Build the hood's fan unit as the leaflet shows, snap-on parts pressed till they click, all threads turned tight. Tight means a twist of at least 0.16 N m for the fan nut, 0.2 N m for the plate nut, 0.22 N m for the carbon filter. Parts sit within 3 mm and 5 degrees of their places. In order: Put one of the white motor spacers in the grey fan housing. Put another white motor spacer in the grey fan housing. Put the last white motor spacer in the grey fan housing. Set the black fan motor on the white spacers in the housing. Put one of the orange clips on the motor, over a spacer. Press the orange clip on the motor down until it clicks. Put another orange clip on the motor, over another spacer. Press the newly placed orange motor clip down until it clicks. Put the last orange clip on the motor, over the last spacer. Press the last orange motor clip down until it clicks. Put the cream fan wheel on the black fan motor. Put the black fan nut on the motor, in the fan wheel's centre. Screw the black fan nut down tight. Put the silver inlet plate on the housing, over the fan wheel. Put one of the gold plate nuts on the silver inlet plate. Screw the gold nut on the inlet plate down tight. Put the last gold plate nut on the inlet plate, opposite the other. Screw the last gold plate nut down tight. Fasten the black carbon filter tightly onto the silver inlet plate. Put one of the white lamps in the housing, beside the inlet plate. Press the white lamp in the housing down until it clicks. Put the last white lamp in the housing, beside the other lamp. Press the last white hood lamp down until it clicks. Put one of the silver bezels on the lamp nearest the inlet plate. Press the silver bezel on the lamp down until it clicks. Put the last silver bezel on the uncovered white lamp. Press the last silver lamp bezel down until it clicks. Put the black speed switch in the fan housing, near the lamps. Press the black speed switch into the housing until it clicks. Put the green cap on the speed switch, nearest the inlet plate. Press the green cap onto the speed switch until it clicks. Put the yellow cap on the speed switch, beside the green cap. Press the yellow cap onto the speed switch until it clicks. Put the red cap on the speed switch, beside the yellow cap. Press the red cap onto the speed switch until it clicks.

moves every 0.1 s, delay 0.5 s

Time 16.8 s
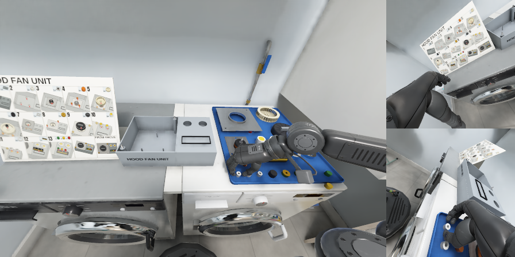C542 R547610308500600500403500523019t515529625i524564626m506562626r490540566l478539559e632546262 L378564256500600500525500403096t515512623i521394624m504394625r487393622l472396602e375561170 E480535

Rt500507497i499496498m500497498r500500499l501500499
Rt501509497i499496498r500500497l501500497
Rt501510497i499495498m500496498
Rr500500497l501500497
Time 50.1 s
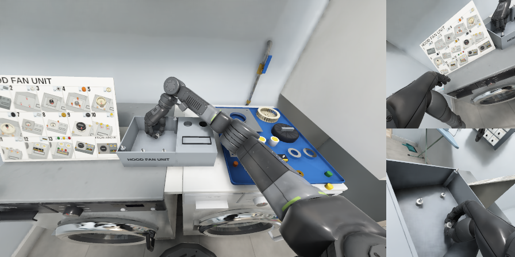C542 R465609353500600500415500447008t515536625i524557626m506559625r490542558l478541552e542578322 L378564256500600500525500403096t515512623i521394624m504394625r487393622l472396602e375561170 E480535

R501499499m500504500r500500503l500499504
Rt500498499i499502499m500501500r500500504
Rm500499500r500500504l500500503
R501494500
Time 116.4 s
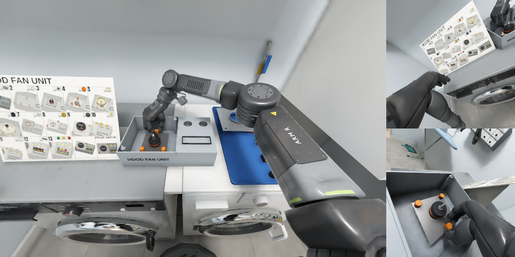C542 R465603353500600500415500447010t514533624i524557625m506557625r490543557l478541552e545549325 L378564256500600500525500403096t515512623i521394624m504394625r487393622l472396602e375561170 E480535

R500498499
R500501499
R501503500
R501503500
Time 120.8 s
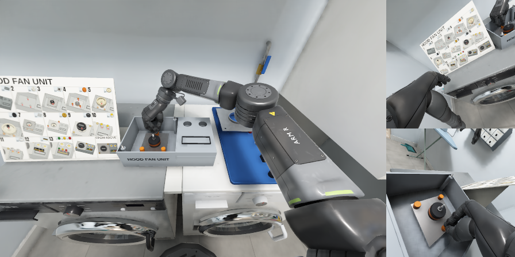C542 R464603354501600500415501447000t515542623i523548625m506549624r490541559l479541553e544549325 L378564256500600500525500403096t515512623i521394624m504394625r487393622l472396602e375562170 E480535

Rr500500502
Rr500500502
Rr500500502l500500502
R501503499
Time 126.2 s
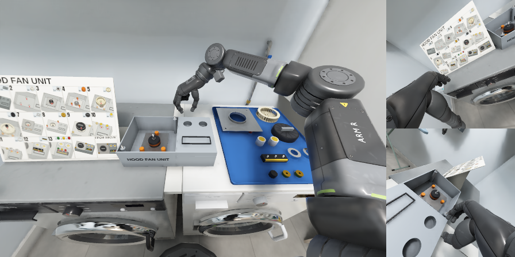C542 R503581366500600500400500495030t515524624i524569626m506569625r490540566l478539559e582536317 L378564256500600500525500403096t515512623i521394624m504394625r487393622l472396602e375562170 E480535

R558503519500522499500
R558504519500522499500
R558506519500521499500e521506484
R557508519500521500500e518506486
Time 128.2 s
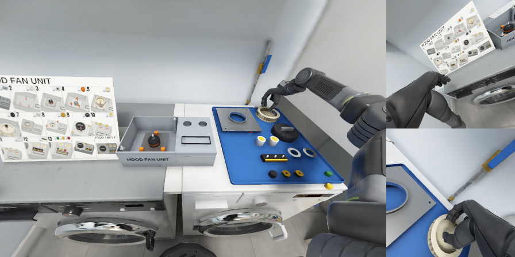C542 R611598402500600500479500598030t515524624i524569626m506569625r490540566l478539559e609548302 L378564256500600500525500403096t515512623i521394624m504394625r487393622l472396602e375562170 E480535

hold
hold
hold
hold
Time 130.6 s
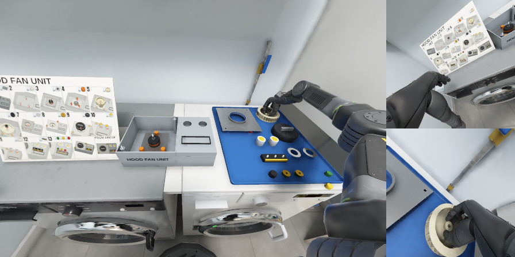C542 R614610403500600500483500599019t515529624i524563626m506564625r490540566l478539559e609553303 L378564256500600500525500403096t515512623i521394624m504394625r487393622l472396602e375562170 E480535

Rt502520493i498491496m500492496
Rt502520493i498489496m500490496r500500497l501500498
Rr500500497l500500498
R500495499l500500498
R499489499r499500497l500500498
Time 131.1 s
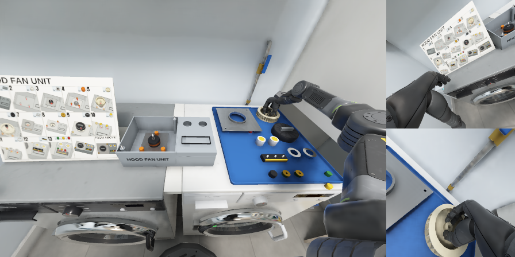C542 R614610403500600500483500599016t515530624i524560626m506562625r490540565l479539559e609553303 L378564256500600500525500403096t515512623i521394624m504394625r487393622l472396602e375562170 E480535

R495484498
R488484495r500501497l500501498e506488493
R478484490e511486488
R466483485e514490483
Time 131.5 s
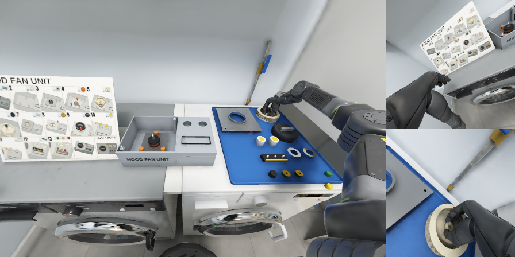C542 R614609402500600500483500599015t515531624i523559625m506562625r491540561l479540555e609553303 L378564256500600500525500403096t515512623i521394624m504394625r487393622l472396602e375561170 E480535

R457479481r500501498l500501498e516495482
R451478479
R448477478
R447477478r499502499
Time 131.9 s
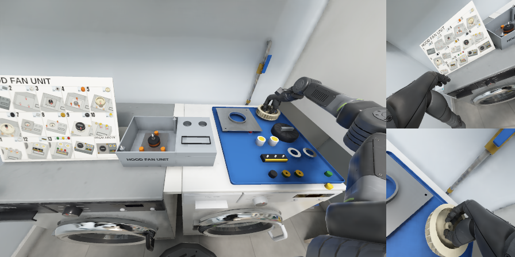C542 R610604401500600500483500599015t515531624i523559625m506562625r490541558l479540553e611549300 L378564256500600500525500403096t515512623i521394624m504394625r487393622l472396602e375561170 E480535

R448477478
R447477478e497489501
R446478477e495485502
R447479477
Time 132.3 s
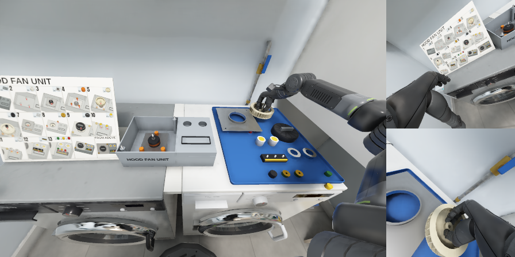C542 R592597394500600500483500599015t515531624i523559625m506562625r490542556l478541551e617547294 L378564256500600500525500403096t515512623i521394624m504394625r487393622l472396602e375562170 E480535

R446481477
R446483477
R446485478
R446486477e480479513
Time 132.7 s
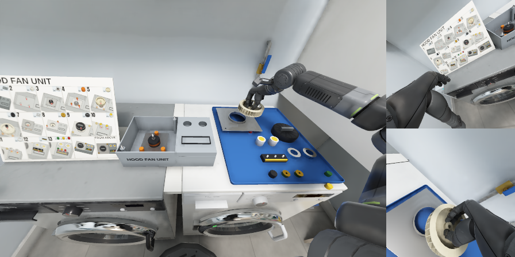C542 R572588385500600500484500599015t515531624i523559625m506562625r490543556l478542551e617543293 L378564256500600500525500403096t515512623i521394624m504394625r487393622l472396602e375561170 E480535

R445488477
R444490476
R445492477
R444494476e467479516
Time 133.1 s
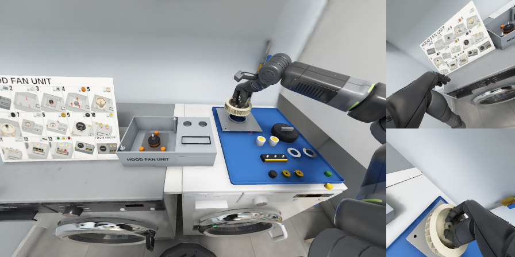C542 R551581376500600500484500599015t515531624i523559625m506562625r490543556l478542551e612538297 L378564256500600500525500403096t515512623i521394624m504394625r487393622l472396602e375562170 E480535

R444496476e462478516
R444498476i499490497m499489496e460479515
R444499476e458483515
R445501476e455485514
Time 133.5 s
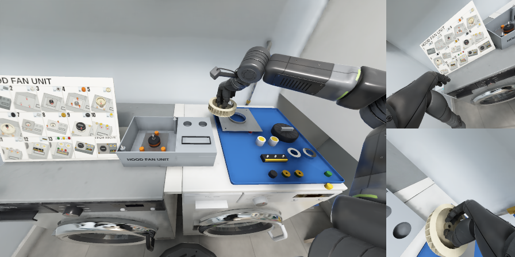C542 R527577367500600500484500599015t515531624i523559625m506562625r490543556l478542551e603531303 L378564256500600500525500403096t515512623i521394624m504394625r487393622l472396602e375562170 E480535

R445502476499500501500e451487513
R445502477e450487510
R445503477
R445503476
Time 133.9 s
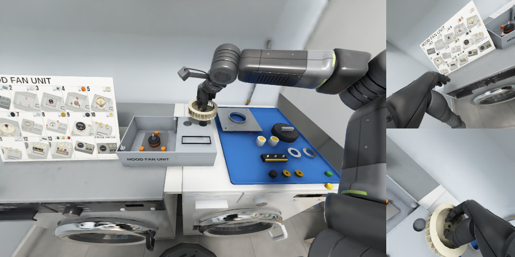C542 R508577358500600500484500599014t515532624i524559626m506562626r490543556l478542551e588522309 L378564256500600500525500403096t515512623i521394624m504394625r487393622l472396602e375561170 E480535

R450504478
R457503481e455496500
R467506485
R476511489
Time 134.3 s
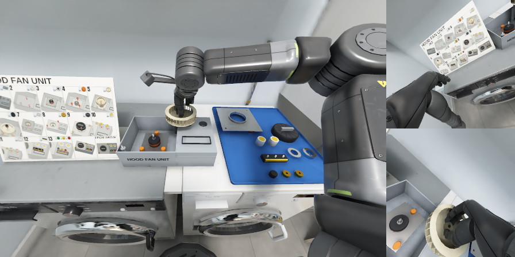C542 R486578350500600499484500599014t515531624i525559626m506562626r490543556l478542551e569518313 L378564256500600500525500403096t515512623i521394624m504394625r487393622l472396602e375562170 E480535

R487516493
R495518497
R499517499
R501513500
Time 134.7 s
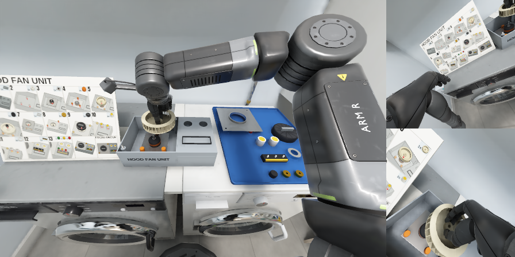C542 R469580342500600499484500599014t515531624i525559626m506562626r490543556l478542551e551516314 L378564256500600500525500403096t515512623i521394624m504394625r487393622l472396602e375561170 E480535

R501509499
R501505499
R501502500
hold
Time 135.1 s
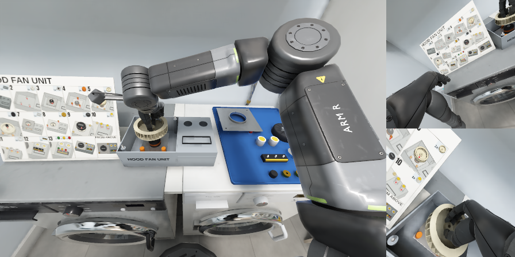C542 R465587340499600499484501599014t515531624i525559626m506562626r490543556l478542551e547519315 L378564256500600500525500403096t515512623i521394624m504394625r487393622l472396602e375561170 E480535

R502499500
hold
hold
hold
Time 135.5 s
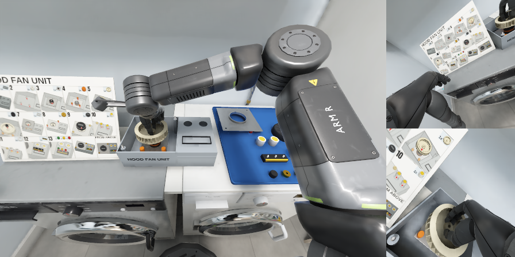C542 R464590340499600499484500599014t515531624i525559626m506562626r490543556l478542551e546521316 L378564256500600500525500403096t515512623i521394624m504394625r487393622l472396602e375561170 E480535

hold
hold
hold
R502499500
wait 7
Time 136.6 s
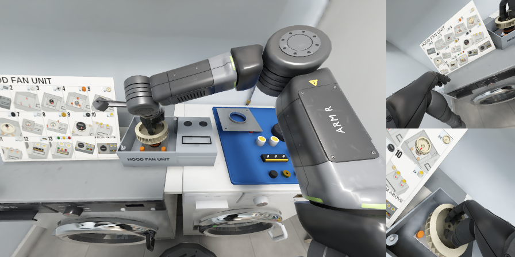C542 R465590341499600499484500599014t515531624i525559626m506562626r490543556l478542551e547521316 L378564256500600500525500403096t515512623i521394624m504394625r487393622l472396602e375561170 E480535

hold
R501498498503500499500
R501499497504500499500
R501501498504500499500
R501503499e496497498
R501503500
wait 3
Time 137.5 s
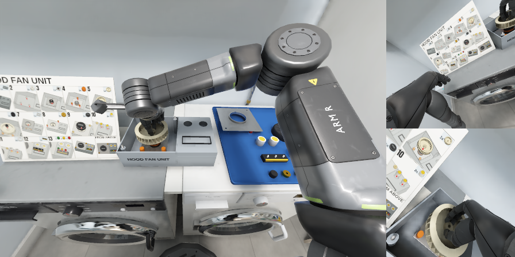C542 R465590340500600503484497599014t515531624i525559626m506562626r490543556l478542551e546520316 L378564256500600500525500403096t515512623i521394624m504394625r487393622l472396602e375561170 E480535

R501503499
R501508499
R502512499
R501511500
R501508500t503519494m500489495
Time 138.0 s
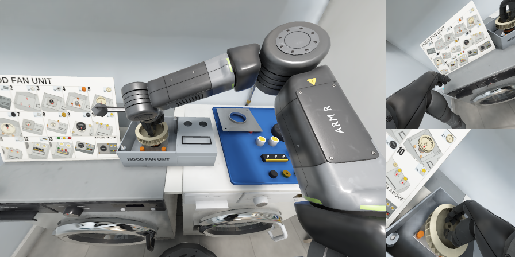C542 R465591340501600504484496599014t515531624i525559626m506562626r490543556l478542551e545520315 L378564256500600500525500403096t515512623i521394624m504394625r487393622l472396602e375561170 E480535

R501506500t502514496i498493498m500491496
Rt500505499i499498499m500497499
Rt499500500i500501500m500501500
R502498499t500499500m500502500
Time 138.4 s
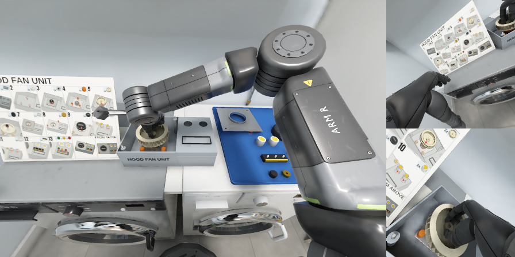C542 R465595340501600504484496599014t515531624i525559626m506562626r490543556l478542551e544522316 L378564256500600500525500403096t515512623i521394624m504394625r487393622l472396602e375561170 E480535

Rt500499500i500502500m500502500
Rt500498500i500502500m500502500
R501499500t500496500i500504500m499503500
Rt500497500i500503500
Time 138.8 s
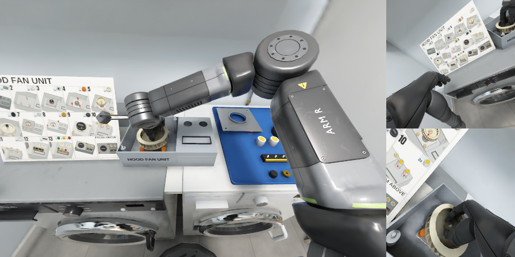C542 R465597340501600504484496599016t515530624i524560626m506562626r490543556l478542551e544523317 L378564256500600500525500403096t515512623i521394624m504394625r487393622l472396602e375561170 E480535

Rt500499500i500504500m500501500r500498504l500499504
Rl500499503
R501494500i499501500r500498507l501498505
R501486500r500500504l500500503
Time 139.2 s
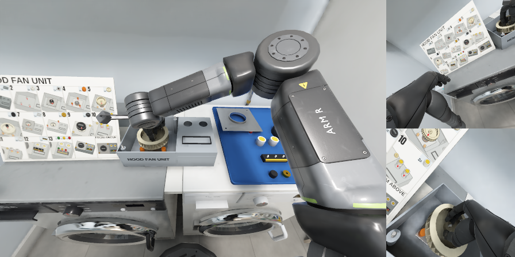C542 R465597340501600504484496599021t515528624i525563626m506565626r490543556l478542551e544523317 L378564256500600500525500403096t515512623i521394624m504394625r487393622l472396602e375561170 E480535

R503478499500499500500r500500504l500500503
R507475498500498500500
R513476496500495500500t500497500i500504500m500503500r500500502l501500502e520487495
R522482494500492500500r500500502e529488495
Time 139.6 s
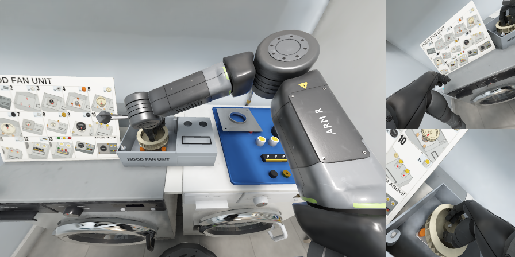C542 R465597340501600504484496599026t515526625i525567626m506567626r490541559l478540554e544523317 L378564256500600500525500403096t515512623i521394624m504394625r487393622l472396602e375561170 E480535

R532487491499487500500
R541491489499483500500r500499501l500499501
R547491488499480500500
R550492487500480500500
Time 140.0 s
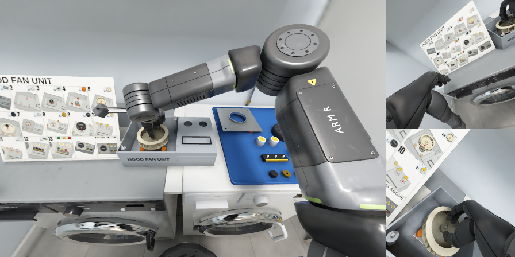C542 R466589340501600504482496598026t515526625i524567626m506567626r490541564l478540557e549519315 L378564256500600500525500403096t515512623i521394624m504394625r487393622l472396602e375561170 E480535

R549492487500480500500e567511484
R549493487499479500500e566516479
R549494487499479499500e564521476
R549496487499480499500e562527473
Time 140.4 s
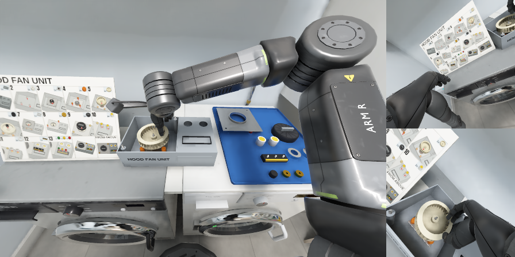C542 R479584336500600503464497593032t515524624i524570626m506570626r490540566l478539559e569518314 L378564256500600500525500403096t515512623i521394624m504394625r487393622l472396602e375561170 E480535

R549497487499480499500
R550500487499479499500
R550502487499479500500
R549504488499479500500
